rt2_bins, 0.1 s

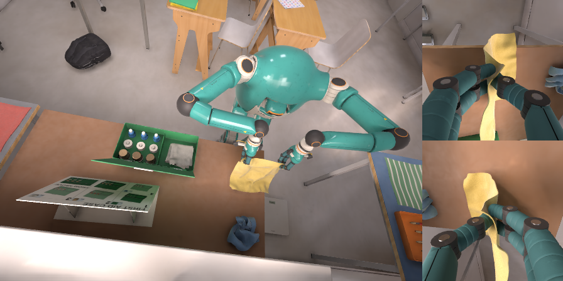R 435 -125 170, 20 10 -98, -98 0 -20, 0, tips 0 -7 146, 12 3 148, -12 5 147. L 429 68 170, 21 -10 -97, 98 1 21, 0, tips 0 3 146, 12 -5 147, -12 -6 148. Base. Camera 799 -416 1028, -45 11 -89, -12 98 18

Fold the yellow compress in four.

0 123 128 122 128 128 128 255 128 128 128 128 128 128 128 128 128 123 128 122 128 129 128 255 128 128 128 128 128 128 128 128 128 128 128 128
